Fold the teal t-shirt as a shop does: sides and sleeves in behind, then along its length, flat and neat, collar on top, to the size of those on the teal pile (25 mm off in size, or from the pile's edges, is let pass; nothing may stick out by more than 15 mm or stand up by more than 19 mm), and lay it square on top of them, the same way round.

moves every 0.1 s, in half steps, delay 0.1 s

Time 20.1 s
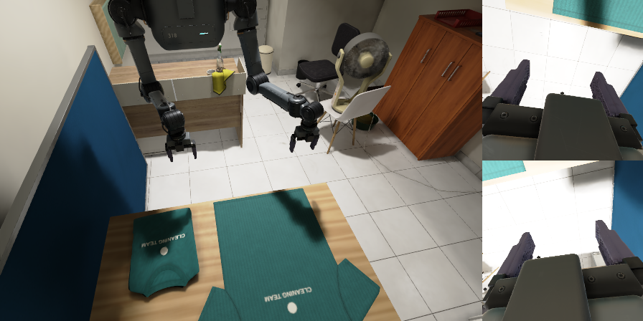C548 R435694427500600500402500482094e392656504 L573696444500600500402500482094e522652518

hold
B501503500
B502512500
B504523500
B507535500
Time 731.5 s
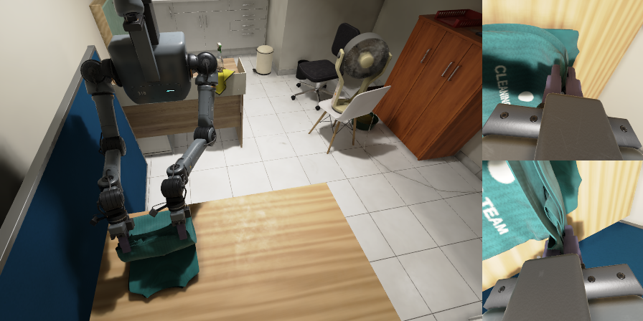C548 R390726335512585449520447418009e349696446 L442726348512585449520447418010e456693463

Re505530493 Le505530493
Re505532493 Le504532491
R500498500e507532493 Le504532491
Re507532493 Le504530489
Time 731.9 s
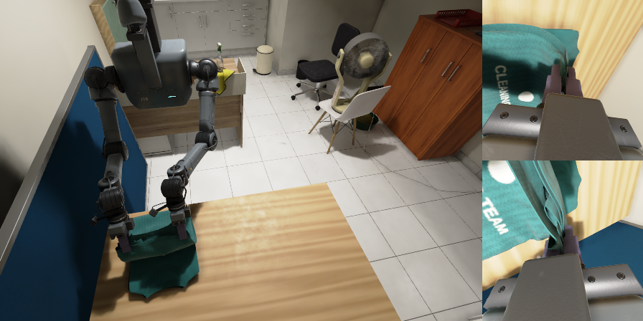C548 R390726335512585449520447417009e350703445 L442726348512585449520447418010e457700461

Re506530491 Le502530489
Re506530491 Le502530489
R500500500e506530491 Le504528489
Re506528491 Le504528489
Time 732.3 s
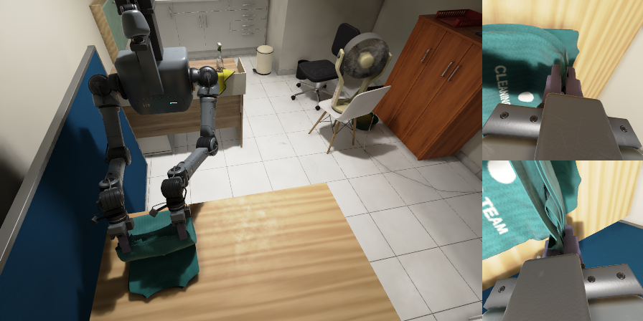C548 R390726335512585449520447417009e351710443 L442726348512585449520447418010e458707459

Re506528491 L502500500e502528489
Re506528491 Le502526487
Re506528489 Le502526487
Re506526489 Le502524489
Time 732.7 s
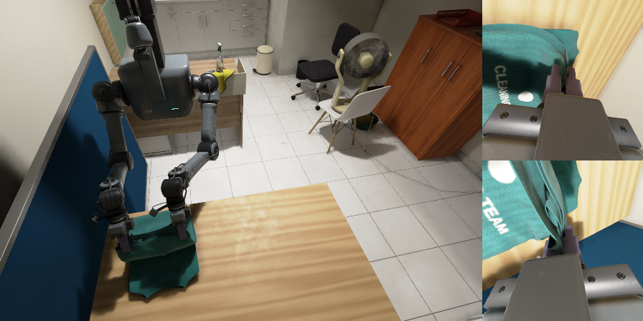C548 R390726335513585449520447417009e353716441 L442726348512585449520447418010e459713456

R500502500e507522493 Le500520490
Re505516493 Le500516492
Re503514493 L500502500e501514494
Le499510496
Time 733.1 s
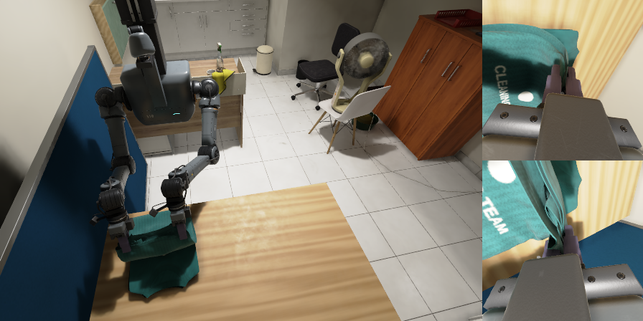C548 R390726335513585449520447417009e354721438 L442726348512585449520447418010e459718454

hold
Re500506498 Le500504498
hold
hold
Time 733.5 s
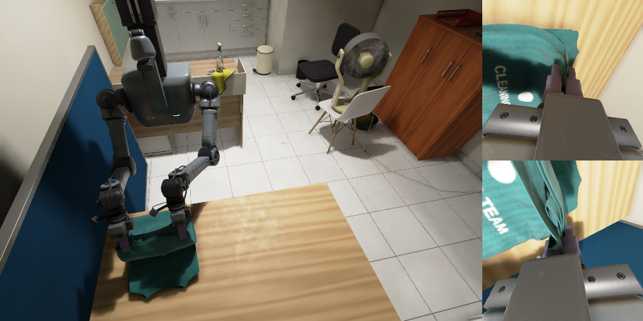C548 R390726335513585449520447417009e355723438 L442726348512585449520447418010e459719453

hold
hold
hold
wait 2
R500504498 L500504498
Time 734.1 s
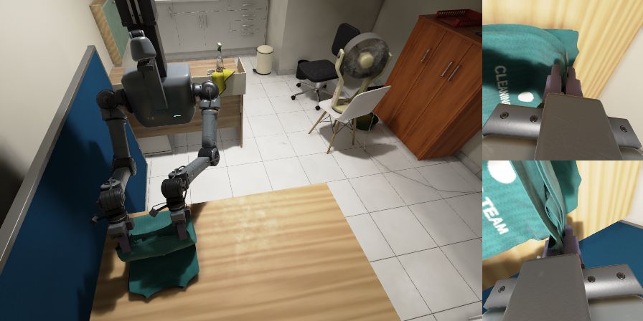C548 R390726335513585449520447417009e355723438 L442726348512585449520447418010e459720453

R501508494502500502500 L501508494502500500500
R502514489504500501500 L502514489504500501500
R503518487504500501500 L503518487504502501500
R503524485504500501500 L503522485504502501500
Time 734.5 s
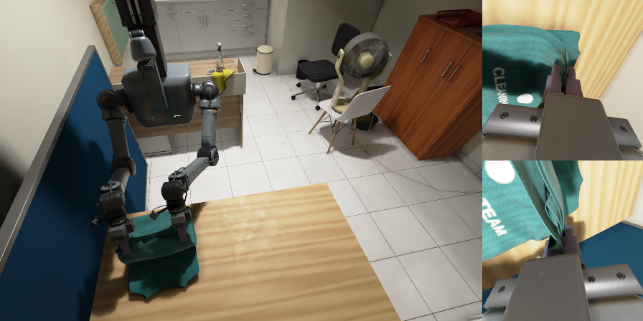C548 R390728334512586450520449416009e355722437 L442728346512586450520449416010e458719452

R503526485507500503500 L505524485506500501500
R503524483507500503500 L505524485507500503500
R505524483506500501500 L503526485507500503500
R505526485508502500500 L503526485508500500500
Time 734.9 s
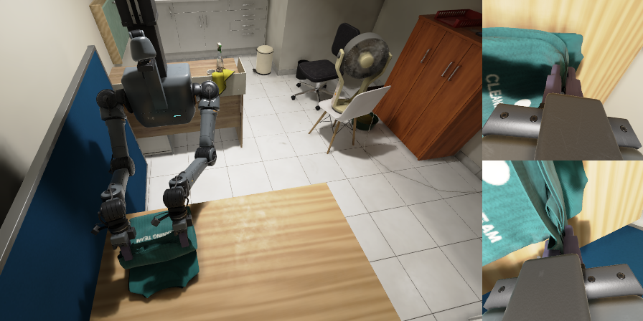C548 R391734330511588454521453414009e355719434 L443734343510588454520453414010e456717451

R503526487509502502500 L503526485509500502500
R503526485509500504500 L503526485509500502500
R503526485511500502500 L505524485511500502500
R503524487511500502500 L505524487511500502500
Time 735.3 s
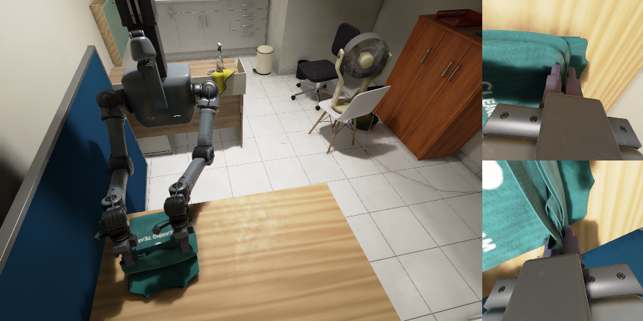C548 R392740327509592461521460411009e356714431 L444740340510591461521459411010e453712448

R502522489509500502500 L502522489509500502500
R500516492506500501500 L501516494507500503500
R501510496504500501500 L501510496
L500504498
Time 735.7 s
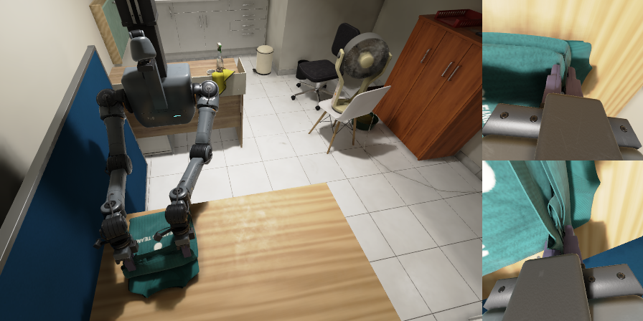C548 R392744325508594466521465409009e358707428 L444744337508594466521465409010e451706445

hold
hold
R498502500 L500502502502500500500
hold
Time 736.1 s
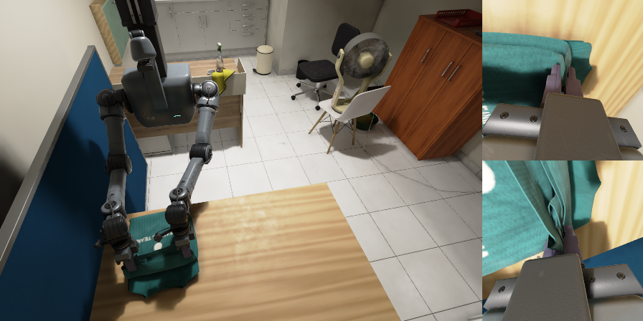C548 R392744325508594467522466409009e358706427 L444744337508594466521465409010e451705444

hold
hold
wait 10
R500502500 L500502498
R500504498 L499504496
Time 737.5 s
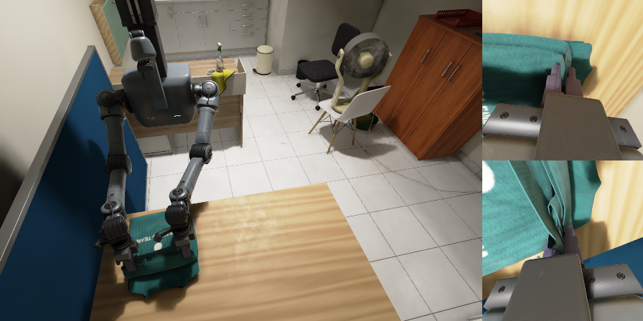C548 R392744325508594467522466409009e358706427 L445744337508594467521466409010e451705444

R501508496502502502500 L501506496502502502500
R501510496 L503510493
R501510496502502500500 L502510491502502502500
R500512498504502501500 L501512494504502501500
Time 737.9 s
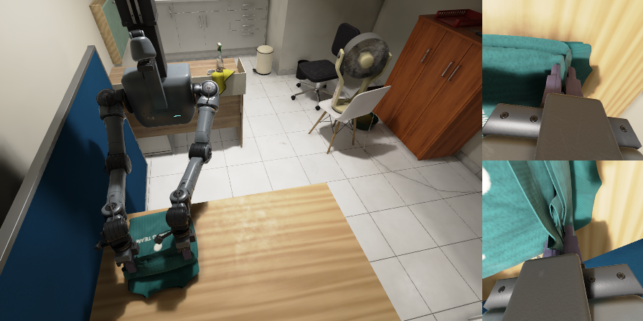C548 R392746324507594468521467408009e358704426 L445746336507594467521467408010e451703443

R499510496 L500510492
R501510494502502502500 L500510492502502500500
R501514496 L503512493504502501500
R500514498502502502500 L503514495
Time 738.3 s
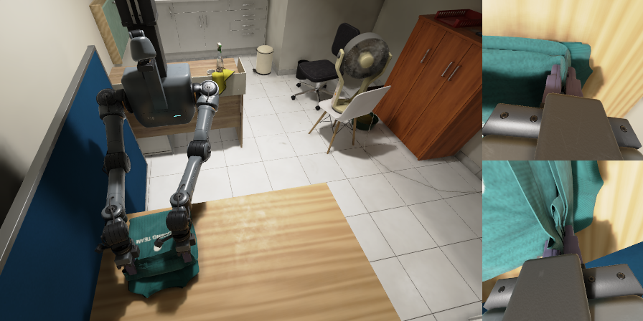C548 R393748322506595470520469407009e359700425 L445748334506595470519469407010e450697441

R500512500 L502510498
R498512502502500500500 L500510500502502500500
R498510502502500500500
L498504502502500500505
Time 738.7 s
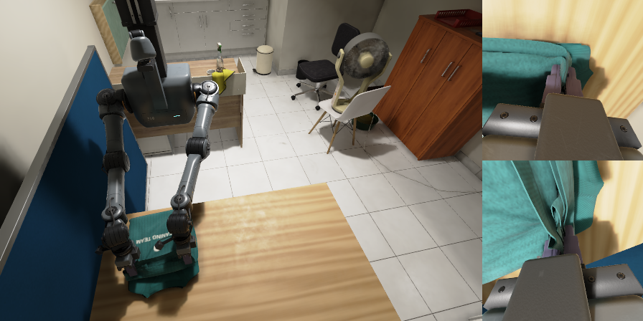C548 R393749322506595470519470407009e360698424 L445749332506596471519470406010e450690439

hold
L501506504500500500500
hold
hold
